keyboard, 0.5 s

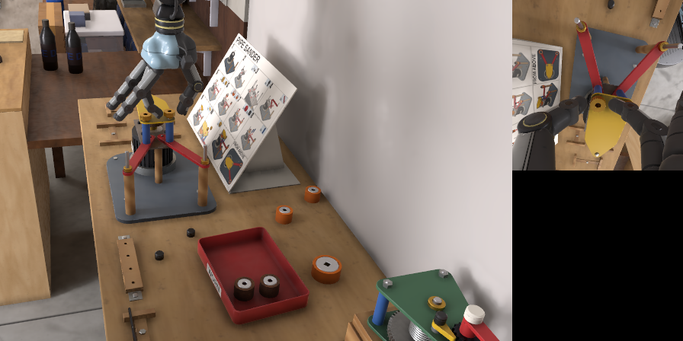R -156 523 1144, 0 100 0, -89 0 -46, 33, tips 0 -29 176, 30 123 158, 0 27 178, -30 123 159. Camera 1572, 4 51 86, 100 -7 0

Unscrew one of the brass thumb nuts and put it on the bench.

> f1 q2 x9 thumb 0 5 0 middle 0 -4 0
